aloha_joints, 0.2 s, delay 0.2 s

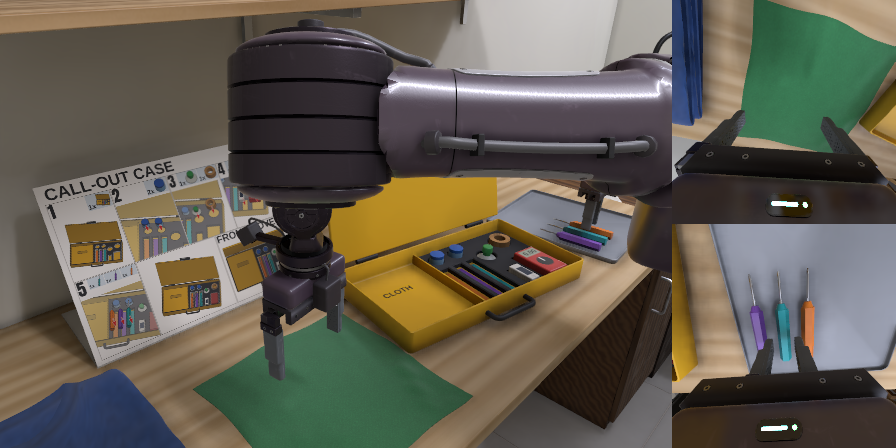R joints 80 102 -111 98 -59 -2 90, 272 -560 831, 0 0 -100, -10 -99 0, 29. L joints 99 51 -115 105 -71 1 143, 452 244 906, 0 0 -100, 0 -100 0, 110. Torso joints 760. Base. Camera 80 684 1365, 53 -72 -44, -80 -59 0
[1.724, 0.895, -2.008, 1.841, -1.239, 0.010, 2.497, 1.00, 1.398, 1.782, -1.936, 1.702, -1.029, -0.033, 1.579, 0.27, 0.760, 0.000, 0.000, 0.000]

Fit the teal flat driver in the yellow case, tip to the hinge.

[1.725, 0.897, -2.008, 1.843, -1.239, 0.010, 2.497, 1.00, 1.354, 1.720, -2.001, 1.649, -0.919, -0.016, 1.600, 0.27, 0.760, 0.000, 0.000, 0.000]
